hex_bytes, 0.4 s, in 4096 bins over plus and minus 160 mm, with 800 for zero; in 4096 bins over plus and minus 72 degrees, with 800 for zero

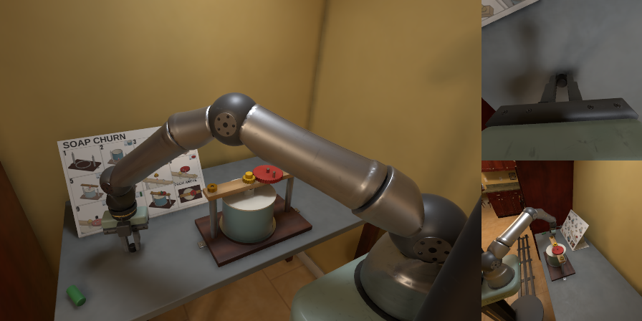R -306 584 559, -1 100 0, 98 1 22, 19. Camera 1401, 1 47 88, 100 -1 0

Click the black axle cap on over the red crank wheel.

80280968C800800800FFF
